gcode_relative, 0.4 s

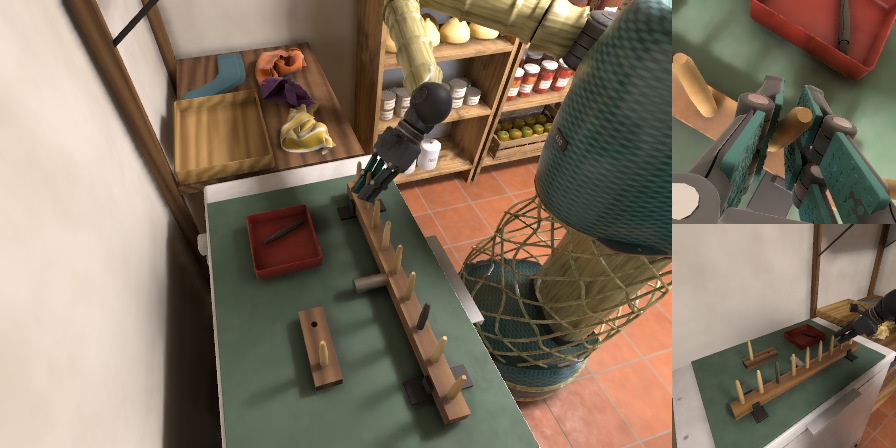R 649 90 116, 57 35 -75, 52 -85 0, 13. Camera 713 713 731, 1 -65 -76, -100 0 -1

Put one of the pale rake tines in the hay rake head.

G91 G1 X-0.8 Y-0.4 Z-19.6 A0.0 B0.0 C0.0 S0.0
